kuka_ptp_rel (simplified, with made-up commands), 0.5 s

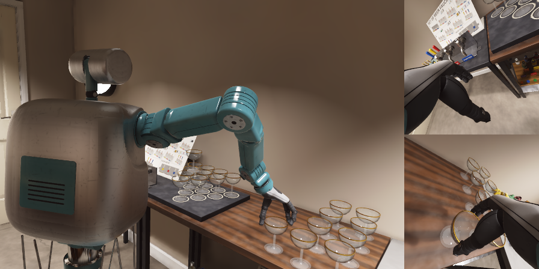R joints 58 125 -99 122 31 -40 107, 183 -636 107, -1 0 -100, 39 -92 0, 88, tips 15 -3 125, 21 99 126, 4 100 125. L joints 39 35 -68 141 8 -106 74, 347 115 91, 0 0 -100, -100 0 0, 88, tips 15 5 124, 21 -98 125, 4 -98 125. Torso joints 315. Base. Camera -773 -573 555, 96 22 -16, 23 -97 4

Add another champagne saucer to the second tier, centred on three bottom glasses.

R: PTP_REL {A1 0.26, A2 -0.41, A3 -0.52, A4 -0.27, A5 -0.55, A6 -0.03, A7 0.42}
R: GRIP(61.2)
R: SET_thumb({thumb_x 0.8, thumb_y 22.9, thumb_z 0.2})
R: SET_index({index_x 0.0, index_y -15.7, index_z 1.3})
R: SET_middle({middle_x 0.0, middle_y -9.3, middle_z 0.0})
